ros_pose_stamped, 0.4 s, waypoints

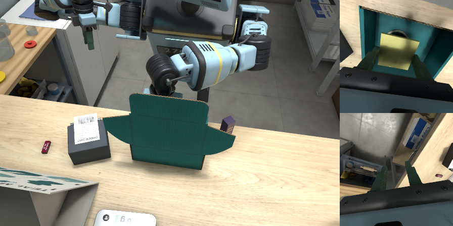R 296 -354 182, 14 -1 -99, 79 61 11, 40. L 571 -31 116, 0 0 -100, 1 100 0, 75. Base. Camera 1080 55 765, -65 -8 -76, -15 99 3
right_pose: {position: {x: 0.2959, y: -0.3545, z: 0.1818}, orientation: {x: 0.444, y: 0.893, z: 0.027, w: 0.068}}
right_gripper: {position: 0.0405}
left_pose: {position: {x: 0.5711, y: -0.0314, z: 0.1163}, orientation: {x: 0.005, y: 1.000, z: -0.001, w: 0.001}}
left_gripper: {position: 0.0752}
base: {forward: 0.0000, left: 0.0000, turn_left: 0.000}

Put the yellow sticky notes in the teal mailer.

right_pose: {position: {x: 0.2964, y: -0.3547, z: 0.1815}, orientation: {x: 0.444, y: 0.893, z: 0.027, w: 0.067}}
left_pose: {position: {x: 0.5800, y: -0.0349, z: 0.0525}, orientation: {x: 0.009, y: 1.000, z: -0.002, w: 0.001}}
left_gripper: {position: 0.0707}
